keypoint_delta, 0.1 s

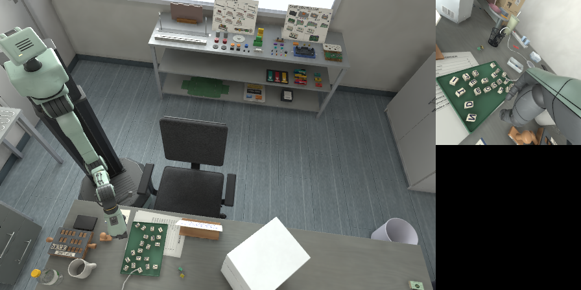R -405 1381 369, -2 100 3, 29 4 -96, 14, tips 19 33 149, 20 79 150, 8 52 90, -13 49 79. Base. Camera 1500, 4 84 55, 100 -5 0

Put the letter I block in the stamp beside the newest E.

R557508511501501490503500501t500500500i500500500m500500500r500500499 B500500500
